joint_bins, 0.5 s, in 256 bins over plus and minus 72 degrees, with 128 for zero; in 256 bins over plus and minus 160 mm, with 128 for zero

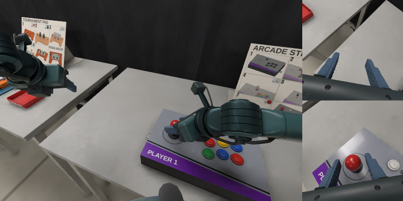R joints 76 44 -83 135 -132 67 53, 407 -36 112, 50 46 -73, 67 -74 0, 55. L joints 70 76 -52 133 -116 92 65, 436 329 200, 59 15 -79, 24 -97 0, 60. Torso joints 370. Base. Camera 113 9 457, 76 9 -65, 11 -99 0

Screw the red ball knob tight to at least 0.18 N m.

138 113 131 111 160 151 130 127 128 128 128 128 128 128 128 139 128 128 128 128
